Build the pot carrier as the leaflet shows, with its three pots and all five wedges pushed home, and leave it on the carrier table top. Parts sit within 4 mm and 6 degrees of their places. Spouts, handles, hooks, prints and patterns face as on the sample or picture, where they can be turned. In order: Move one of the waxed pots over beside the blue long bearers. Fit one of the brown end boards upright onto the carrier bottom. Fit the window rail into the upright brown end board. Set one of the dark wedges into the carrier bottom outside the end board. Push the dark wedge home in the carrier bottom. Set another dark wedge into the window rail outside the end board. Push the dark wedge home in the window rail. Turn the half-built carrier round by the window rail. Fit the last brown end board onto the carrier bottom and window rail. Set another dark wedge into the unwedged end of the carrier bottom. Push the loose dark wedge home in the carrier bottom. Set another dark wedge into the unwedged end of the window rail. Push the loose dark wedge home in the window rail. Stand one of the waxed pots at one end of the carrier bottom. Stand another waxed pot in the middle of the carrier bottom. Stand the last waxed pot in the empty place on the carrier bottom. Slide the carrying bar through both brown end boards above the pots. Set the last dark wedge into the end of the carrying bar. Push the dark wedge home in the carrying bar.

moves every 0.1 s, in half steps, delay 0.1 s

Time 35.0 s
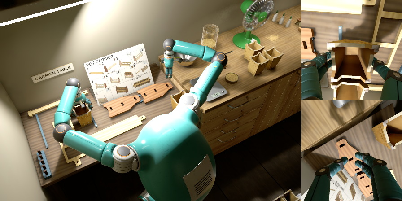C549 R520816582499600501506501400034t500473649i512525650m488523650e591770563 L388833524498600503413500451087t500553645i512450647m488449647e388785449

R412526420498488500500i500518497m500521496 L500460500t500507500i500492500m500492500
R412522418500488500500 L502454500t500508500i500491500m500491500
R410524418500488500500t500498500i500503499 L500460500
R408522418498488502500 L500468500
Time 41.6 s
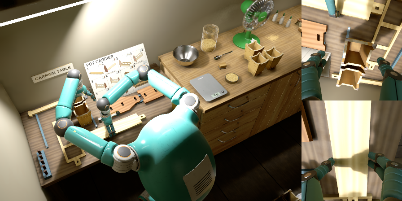C549 R430849502499600499551500414078t500450645i512545647m488545646e485781550 L393819527498600503424500435126t500573646i512427647m488427647e391778452

R547428523500480500500e541452531 L565500534498450500500
R567442530500476500500e555462545 L569502536498448500500t500501500
R581460536500472498500e561478550 L569506536498448500500
R585470538500472498500e569484554 L569506538500448500500
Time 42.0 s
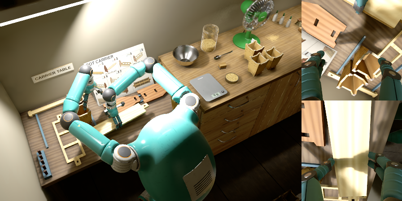C549 R442835507499600500563501422078t500450645i512545647m488545646e493772557 L408819535498600501454500411126t500575646i512426647m488426647e396777461

R589476538500472498500 L569512538500448500500
R587476540500472500500 L569510538500448500500
R587476540500472498500e583486540 L569514536500448500500
R585474538500472498500e585484534 L567518536500448500500e539502543
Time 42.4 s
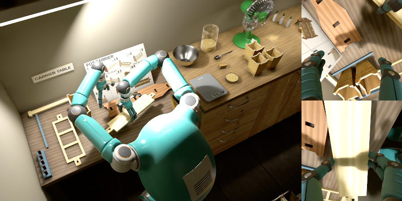C549 R461830515499600499578501438078t500450645i512545647m488545646e510769568 L423821543498600500492500400126t500575646i512426647m488426647e404777471

R583472534502472498500e589488530 L565524534500448500500e541502537
R575474532502476498500e581492522 L561530532502452500500e537506533
R565478528500478498500e572496516 L555538529502456500500
R551482523500482498500e560496510 L543548521500462498500
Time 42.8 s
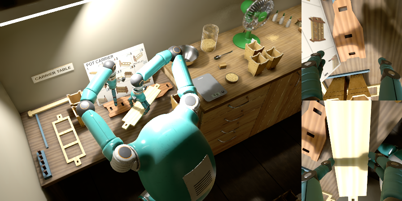C549 R479825522499600500589501454078t500450645i512545647m488545646e529767574 L437827550499600500528500404126t500575646i512426647m488426647e413778480

R538488517500484498500e548496507 L530554515500470498500
R526496511500488498500 L516554510502480500500
R516502508502492500500 L506546504502488500500
R508504504502494500500 L502540500
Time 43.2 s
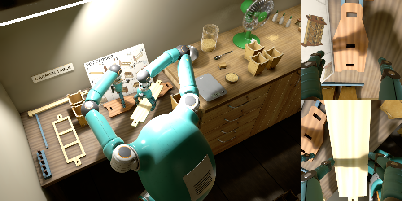C549 R487823525500600499593500464078t500450645i512545647m488545646e540766576 L443838553500600500547500412126t500575646i512426647m488426647e416783484

L500528500
L500516500
hold
hold
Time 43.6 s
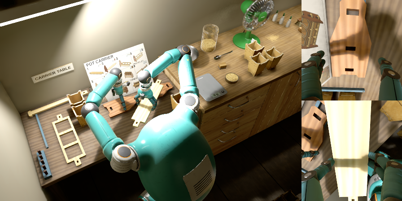C549 R487824526499600500594500466078t500450645i512545647m488545646e542767576 L443843553500600500548500412126t500575646i512426647m488426647e416787484

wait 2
L498514502500502502500
L496526506502504504500
L498534504
L500534502
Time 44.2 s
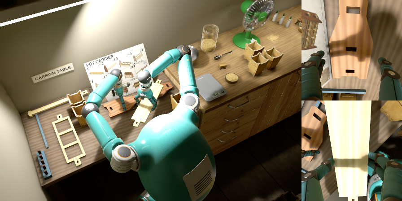C549 R487824526500600500594500466078t500450645i512545647m488545646e541767576 L442846554498600501547501412126t500575646i512426647m488426647e416788484

L500532500
L500528500
L500522500
L500514500
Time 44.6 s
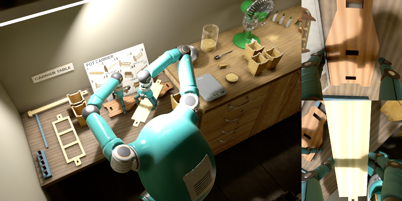C549 R487824526500600500594500466078t500450645i512545647m488545646e541767576 L442853554498600501546502411126t500575646i512426647m488426647e416792484

L500508500
hold
hold
hold
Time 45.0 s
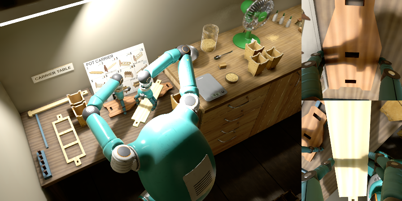C549 R487824526500600500594500466078t500450645i512545647m488545646e541767576 L442855554498600501546502411126t500575646i512426647m488426647e416793484

Lt500495500i500505500m500505500
hold
Li500504500
Lt500499500i500499500m500499500
Lt500490503i500508502m500507502
Lt500478505i500517504m500517504
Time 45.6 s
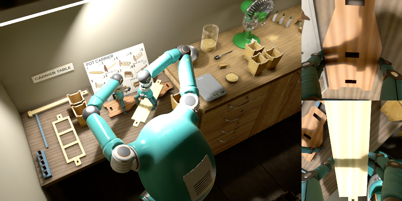C549 R487824526500600500594500466078t500450645i512545647m488545646e541767576 L443855554498600501546502411124t500571646i512430647m488430647e416793485

Lt500469505i500525505m500524505
hold
Lt500470504i500524504m500524504
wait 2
R512482512 L500486500
R527466527 L500466500
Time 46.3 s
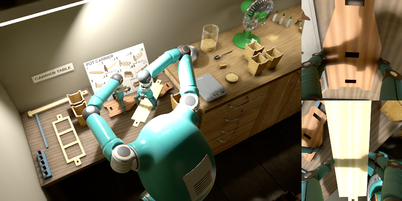C549 R487824526500600500594500466078t500450645i512545647m488545646e541767576 L443855554498600501546502411119t500569647i512432647m488432648e416793485

R543460543 L500440498504498496500e492462494
R553462553 L502424494506498490500
R553466553 L502424484511496480500
R547474547 L501438472515492472500
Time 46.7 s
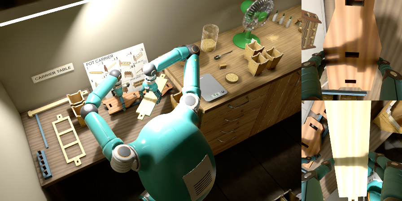C549 R496816534499600500594501466078t500451645i512545647m488545646e557765575 L443843554502600503547502412119t500569647i512432647m488432648e414787483

R537480537 L501452466517490468500
R531486531 L505464464517492468500
R525496523 L505472462519492470500
R516504516 L505476462519492470500
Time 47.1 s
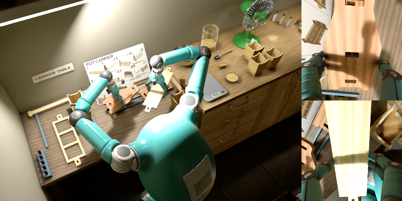C549 R505812543499600500594501466078t500451645i512545647m488545646e572766572 L444832547523596516553502415119t500569647i512432647m488432648e401788470

R508504508 L505478460519492470500
L507482460521492469500
L507482460521492469500e462532421
L507484462521492469500e468532419
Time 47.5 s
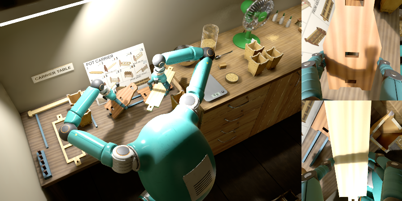C549 R507812545499600500594501466078t500451645i512545647m488545646e575767571 L446827539542585533558503419119t500569647i512432647m488432648e390795454

L507484462521492469500
L507484460523492471500
L507486460523492471500
L507486462523492471500
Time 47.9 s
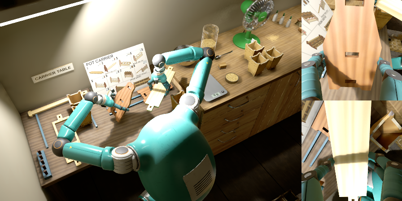C549 R507812545499600500594501466078t500451645i512545647m488545646e575767571 L447823531556567549564502423119t500569647i512432647m488432648e384802436

L507486462523492471500
L507488462525492473500
L507490462525492473500
L509494464525492473500
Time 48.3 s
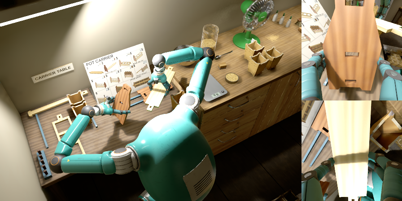C549 R507812545499600500594501466078t500451645i512545647m488545646e575767571 L449820522565544562569502427119t500569647i512432647m488432648e383811419

L509500464525492473500
L509508466527492475500
L507522472525494477500
L505534478521494479500
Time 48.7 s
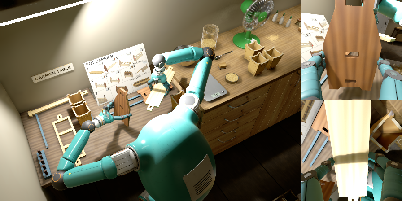C549 R507812545499600500594501466078t500451645i512545647m488545646e575767571 L451819515567518572573502432119t500569647i512432647m488432648e388824403

L504544488516496486500
L504548494508498492500
L502542498
L500532500e516518494
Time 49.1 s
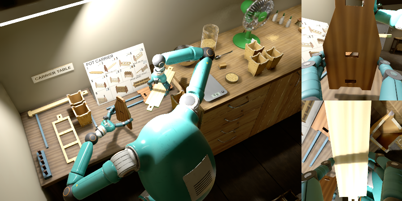C549 R507812545500600500594501466078t500451645i512545647m488545646e575767571 L452828512565502576576502435119t500569647i512432647m488432648e399842395

L500518500e506506498
L502506500500500500500e500502500
Le498500500
hold
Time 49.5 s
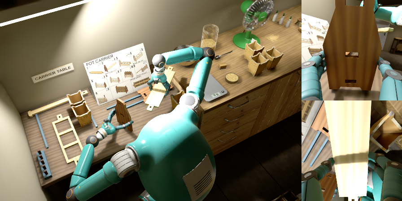C549 R507812545500600500594500466078t500451645i512545647m488545646e575767571 L452832512565502576576502435119t500569647i512432647m488432648e401845395

L500500500
L500506500
L500512500
L500514500
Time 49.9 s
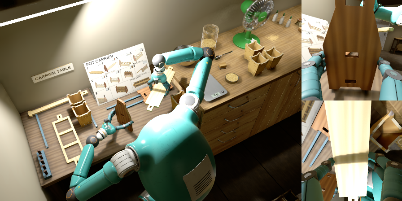C549 R507812545500600500594500466078t500451645i512545647m488545646e575767571 L452833512565502576576502435119t500569647i512432647m488432648e401845395

L500512500
L500508500
L500504500
L500502500
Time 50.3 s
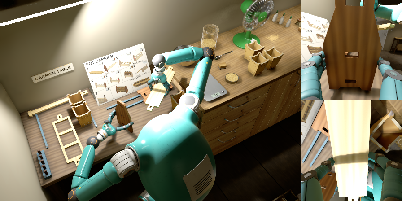C549 R507812545500600500594500466078t500451645i512545647m488545646e575767571 L452836512565502576576502435119t500569647i512432647m488432648e403847394

hold
hold
R486508510502504494500
R468520519502508488500e448500517
R444542519504508488500
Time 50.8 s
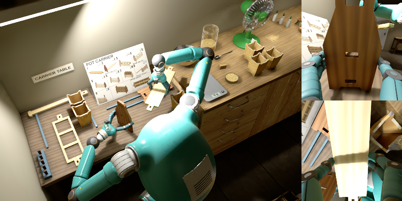C549 R506813545501600501594499465078t500451645i512545647m488545646e573767572 L452836512565502576576502435119t500569647i512432647m488432648e403847394

R428560516506506490500
R428574514506506496500
R438578514506508500500
R458576515506518504500
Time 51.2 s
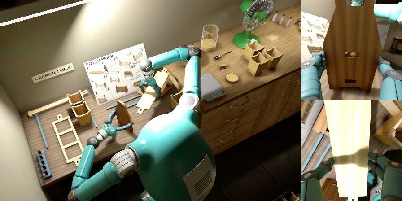C549 R493825550509600503591493460078t500450645i512545647m488545646e555771577 L452836512565502576576502435119t500569647i512432647m488432648e403847394

R478570515504528508500e492526506
R496558510502532508500e512516504
R504544506502528506500
R500536496502522504500
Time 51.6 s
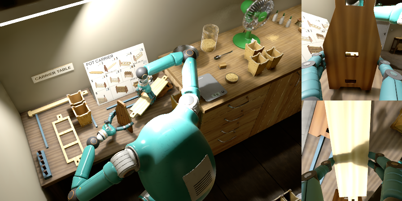C549 R487840553506600504583497444078t500451645i512545647m488545646e551777579 L452836512565502576576502435119t500569647i512432647m488432648e403847394

R492532488500514502500
R488526484500506500500
R488518484
R494508490
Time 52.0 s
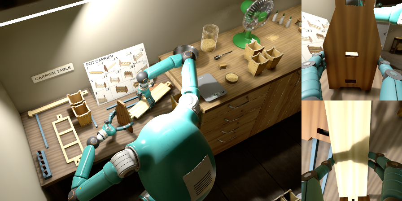C549 R486848551505600504576499435078t500451645i512545647m488545646e549781580 L452836512565502576576502435119t500569647i512432647m488432648e403847394

R498502496
hold
hold
R500498496
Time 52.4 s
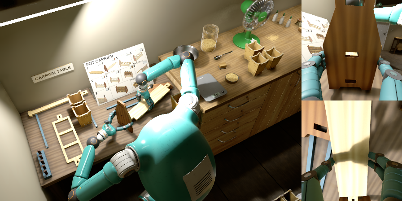C549 R485849550505600504576499435078t500451645i512545647m488545646e548781580 L452836512565502576576502435119t500569647i512432647m488432648e403847394

R500498490502500498500
R498498488
R498498490
R496498492
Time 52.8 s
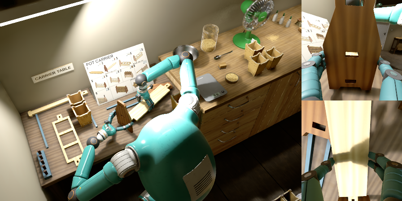C549 R484849548505600504576499435078t500451645i512545647m488545646e546781580 L452836512565502576576502435119t500569647i512432647m488432648e403847394

R496498494
hold
hold
hold
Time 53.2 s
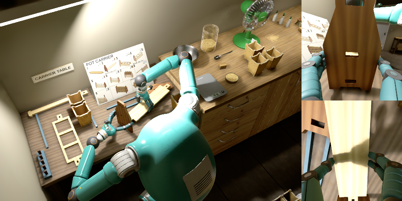C549 R484849547505600504576499435078t500451645i512545647m488545646e545782580 L452836512565502576576502435119t500569647i512432647m488432648e403847394

R496500496500500498500
R492500494
R492498492502500498500
R494498492
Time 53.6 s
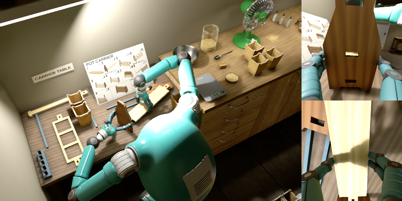C549 R483849546506600504576498435078t500451645i512545647m488545646e543782580 L452836512565502576576502435119t500569647i512432647m488432648e403847394

R494500492 Lt500471503i500525503
R494500492
R494498492
R494498492
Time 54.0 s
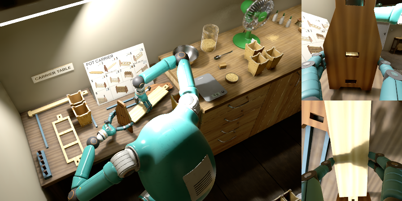C549 R482849544507600505576498435078t500451645i512545647m488545646e540782580 L452836512565502576576502435119t500569646i512433647m488433648e403847394

hold
hold
hold
R494500490
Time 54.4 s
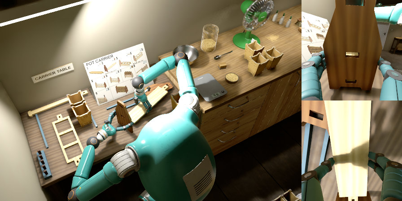C549 R481849543507600505576498435078t500451645i512545647m488545646e539782579 L452836512565502576576502435119t500569646i512433647m488433648e403847394

R486500482
R481500478502500498500
R481498478
R484500480
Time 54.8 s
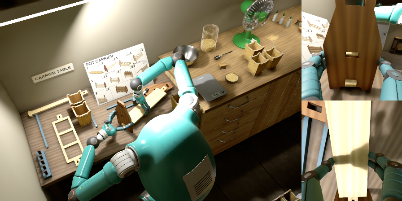C549 R478849540507600505576498435078t500451645i512545647m488545646e535783579 L452836512565502576576502435119t500569646i512433647m488433648e403847394

R488500484e478496495
R492500488e488496498
R494502492498500502500e494502498
R498504496496500502500e508502504
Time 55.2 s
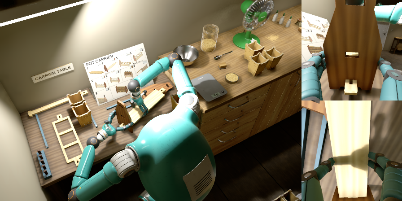C549 R475849537507600505576498435078t500451645i512545647m488545646e530782578 L452836512565502576576502435119t500569646i512433647m488433648e403847394

R498504500496500504500
R500502500 L500500500500502500500
hold
hold
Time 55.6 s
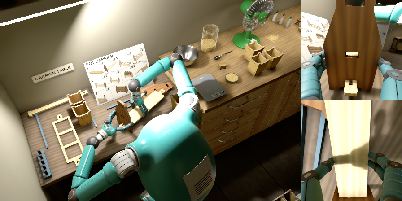C549 R475850537505600503576498435078t500451645i512545647m488545646e531783578 L452836512566502575575502434119t500569646i512433647m488433648e403847394

hold
R500500500t500516499i500487499m500487499 Lt500485504i500512503m500511503
Rt500499500i500500501m500500501 Lt500501500i500500501m500500501
Rt500499500i500502500m500501500 Lt500501500i500498500m500499500
Rt500498500i500503500m500503500 Lt500502500i500498500m500498500
Rt500497500i500503500m500503500 Lt500503500i500497500m500498500
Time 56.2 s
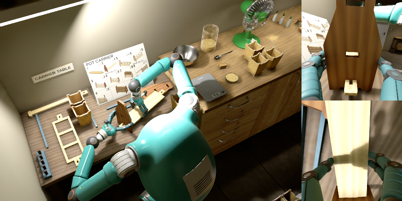C549 R475850537505600503576498435082t500448645i512547647m488547647e531783578 L452836512566502575575502434124t500572645i512431647m488431648e403847394

Rt500493500i500507500m500509500
Rt500490500i500511500m500512500
Rt500493500
Li500499500m500499500
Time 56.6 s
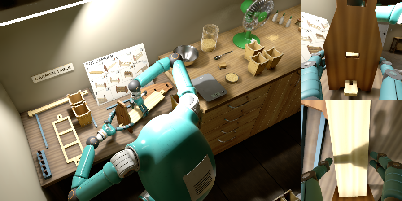C549 R475850537505600503576498435096t500442645i512554647m488555647e531783578 L452836512566502575575502434126t500575645i512428647m488429648e403847394

Lm500498499
hold
Li500499500
Lm500499500
Lm500499500
R500488500 L492500488
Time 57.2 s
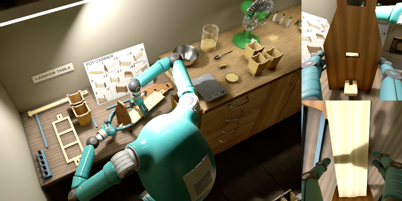C549 R475850537505600503576498435104t500438645i512559647m488560647e531783578 L452836512566502575575502434126t500575645i512426647m488426647e403847395

R500464500 L473500469
R500434504 L457498443
R502412510 L446496417
R507408530 L456492401
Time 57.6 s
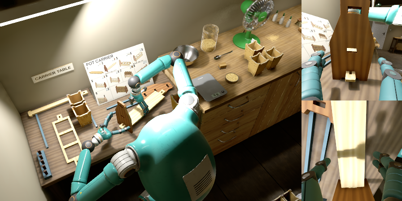C549 R475840537505600503576498435104t500438645i512559647m488560647e532779578 L445836503566502575575502434126t500575645i512426647m488426647e405846387

R514418562e552462499 L475490395e545468397
R518434584e560472501 L494490400e552468403
R520448588e556484501 L506492410502500500500e558474417
R518458582e544490499 L510500426
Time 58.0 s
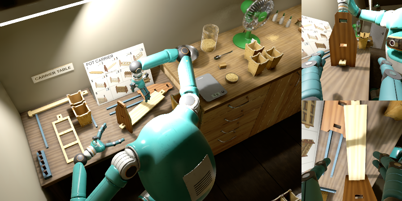C549 R478823551505600503576498435104t500438645i512559647m488560647e542771578 L440834481566503575575502434126t500575645i512426647m488426647e415840366

R516462572 L511510444
R513470560500500500500 L507512464
R509482548 L504506484
R507492532
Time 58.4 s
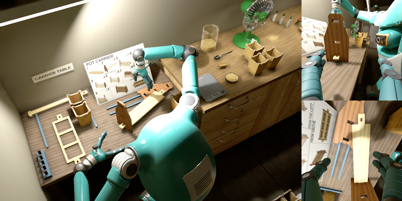C549 R482816565505600502576498435104t500438645i512559647m488560647e550770577 L442835470566502575575502434126t500575645i512426647m488426647e425837354

R502498514
R500500504
hold
hold
B501501504
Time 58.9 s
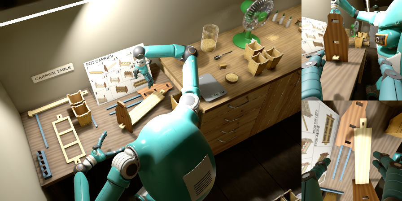C549 R483815568505600503576498435104t500438645i512559647m488560647e552770577 L442835470566502575575502434126t500575645i512426647m488426647e425837354

B503505514
B505510528
L496502498 B507515543
B510519555
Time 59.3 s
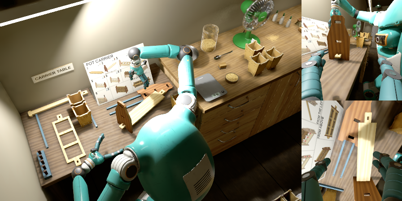C549 R473815565504600503580498440104t500438645i512559647m488560647e544770578 L438835465561502579579502439126t500575645i512426647m488426647e427837350

B511522564
B512524570
B512525572
B512525571
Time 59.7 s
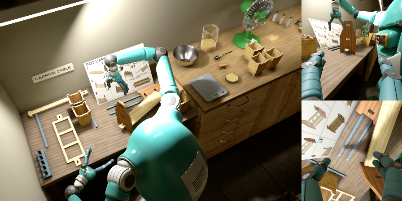C549 R439815550504600504590498456104t500438645i512559647m488560647e509770576 L425836444545502590589502455126t500575645i512426647m488426647e436837331

B511523566
B510520557
B508516546
B506511534
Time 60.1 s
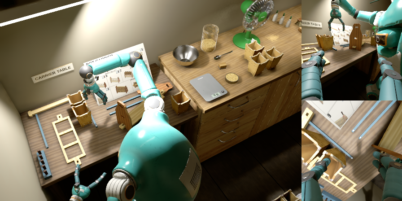C549 R410815529503600505597498474104t500438645i512559647m488560647e472770568 L416836422527502596596502473126t500575645i512426647m488426647e450837312

R502500502500500500500 B503506519
hold
hold
hold
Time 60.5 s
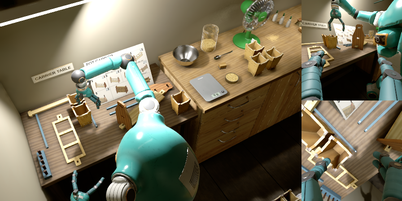C549 R404815522503600505598498479104t500438645i512559647m488560647e460770563 L415836416522502598597502478126t500575645i512426647m488426647e456837307

hold
hold
hold
hold
R498492496500512500500t500493500i500508500m500507500
